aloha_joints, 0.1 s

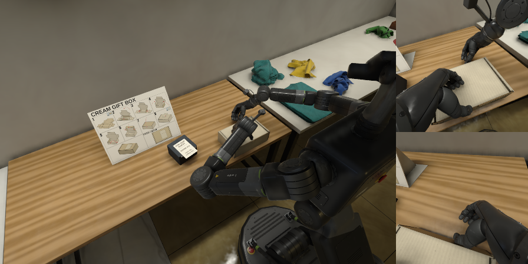R joints 64 24 -71 69 70 -51 58, 591 -32 56, -23 58 -78, 95 -3 -31, 36, tips 15 21 124, 21 72 125, 4 73 126, -12 73 121, -28 75 109. L joints 52 36 -66 118 37 -73 83, 433 26 102, -10 -43 -90, -99 -1 12, 57, tips 15 -11 125, 21 -83 126, 4 -83 125, -12 -83 121, -27 -86 109. Torso joints 296. Base. Camera -129 617 943, 61 -33 -72, -51 -86 -4
[0.915, 0.620, -1.144, 2.061, 0.651, -1.281, 1.452, 0.59, 0.015, -0.011, 0.125, 0.021, -0.083, 0.126, 0.004, -0.083, 0.125, -0.012, -0.083, 0.121, -0.027, -0.086, 0.109, 1.122, 0.425, -1.241, 1.211, 1.218, -0.894, 1.017, 0.38, 0.015, 0.021, 0.124, 0.021, 0.072, 0.125, 0.004, 0.073, 0.126, -0.012, 0.073, 0.121, -0.028, 0.075, 0.109, 0.296, 0.000, 0.000, 0.000]

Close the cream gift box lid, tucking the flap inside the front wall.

[0.908, 0.621, -1.147, 2.059, 0.647, -1.274, 1.454, 0.60, 0.015, -0.011, 0.125, 0.021, -0.082, 0.126, 0.004, -0.082, 0.125, -0.014, -0.081, 0.122, -0.027, -0.086, 0.109, 1.122, 0.424, -1.240, 1.209, 1.219, -0.894, 1.015, 0.38, 0.015, 0.021, 0.124, 0.021, 0.072, 0.125, 0.004, 0.073, 0.125, -0.012, 0.073, 0.121, -0.028, 0.074, 0.109, 0.296, 0.000, 0.000, 0.000]
